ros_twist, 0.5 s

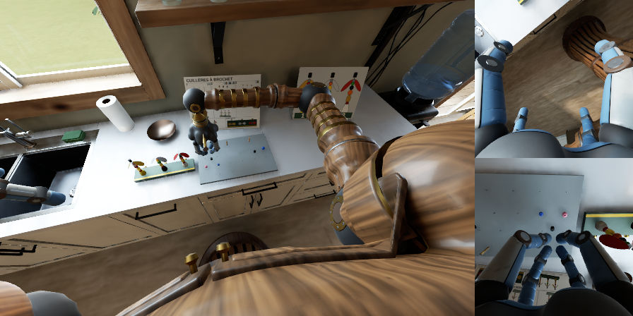R 588 -23 111, 0 0 -100, 77 64 0, 20, tips 0 -20 179, 20 0 179, 0 19 179, -20 0 179. L 265 360 484, 0 0 -100, 15 -99 0, 195, tips 0 110 179, 110 0 179, 0 -110 179, -110 0 179. Base. Camera 102 -19 748, 52 -17 -84, -30 -95 0

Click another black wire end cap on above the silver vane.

right_twist: {linear: {x: 0.000, y: -0.007, z: -0.024}, angular: {x: 0.01, y: 0.00, z: 0.00}}
right_gripper: {position: 0.020}
right_thumb: {thumb_x: 0.000, thumb_y: 0.000, thumb_z: 0.000}
right_index: {index_x: 0.000, index_y: 0.000, index_z: 0.000}
right_middle: {middle_x: 0.000, middle_y: 0.000, middle_z: 0.000}
right_ring: {ring_x: 0.000, ring_y: 0.000, ring_z: 0.000}
left_twist: {linear: {x: 0.000, y: 0.000, z: 0.000}, angular: {x: 0.00, y: 0.00, z: 0.00}}
left_gripper: {position: 0.195}
left_thumb: {thumb_x: 0.000, thumb_y: 0.000, thumb_z: 0.000}
left_index: {index_x: 0.000, index_y: 0.000, index_z: 0.000}
left_middle: {middle_x: 0.000, middle_y: 0.000, middle_z: 0.000}
left_ring: {ring_x: 0.000, ring_y: 0.000, ring_z: 0.000}
cmd_vel: {linear: {x: 0.000, y: 0.000}, angular: {z: 0.000}}
